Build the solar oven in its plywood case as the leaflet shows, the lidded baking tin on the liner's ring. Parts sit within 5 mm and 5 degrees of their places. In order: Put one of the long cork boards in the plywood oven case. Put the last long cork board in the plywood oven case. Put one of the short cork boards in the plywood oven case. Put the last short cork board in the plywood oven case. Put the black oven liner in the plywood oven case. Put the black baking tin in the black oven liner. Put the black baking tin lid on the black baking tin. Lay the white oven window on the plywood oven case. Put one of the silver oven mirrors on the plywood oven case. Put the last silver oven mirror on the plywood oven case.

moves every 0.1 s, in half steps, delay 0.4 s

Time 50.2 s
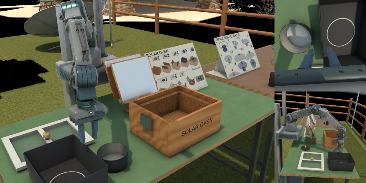C523 R454631453496600497422495438036e435534530

R500510500
hold
hold
R500498500500500500464
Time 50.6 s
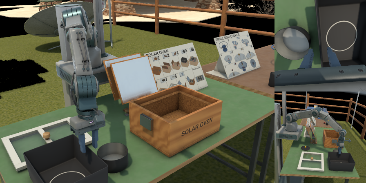C523 R454640450496600497422495438036e436540527

hold
hold
R500500500
R500488500
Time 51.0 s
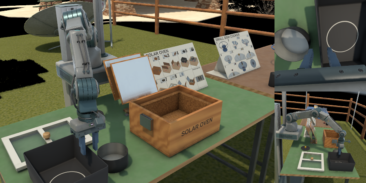C523 R454641450496600497422495438036e436541527

R500466500
R500448500
R498448498
R500462500
